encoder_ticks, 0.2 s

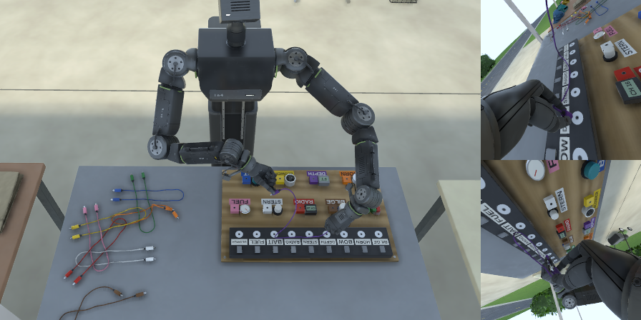R joints 39 16 -56 111 43 -60 -123, 481 123 227, 78 60 -16, -51 47 -72, 1, tips 13 31 104, 13 51 106, 6 37 53, -8 36 48, -18 35 43. L joints 56 52 -66 61 109 -64 -68, 558 337 94, -7 -1 -100, -44 90 2, 3, tips 12 -27 104, 13 -48 105, 6 -38 53, -9 -36 47, -18 -35 43. Torso joints 812. Base. Camera 1263 -53 1436, -61 4 -79, 4 100 3
2489,2224,1409,3316,2537,1367,651,1,13,31,104,13,51,106,6,37,53,-8,36,48,-18,35,43,2690,2639,1295,2745,3290,1324,1272,3,12,-27,104,13,-48,105,6,-38,53,-9,-36,47,-18,-35,43,812,0,0,2048

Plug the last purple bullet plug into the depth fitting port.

2512,2187,1362,3266,2454,1428,584,0,14,43,100,15,39,102,6,37,52,-8,36,48,-18,34,44,2690,2639,1295,2746,3289,1324,1274,0,14,-40,100,15,-36,101,6,-38,53,-9,-36,47,-18,-35,43,812,0,0,2048
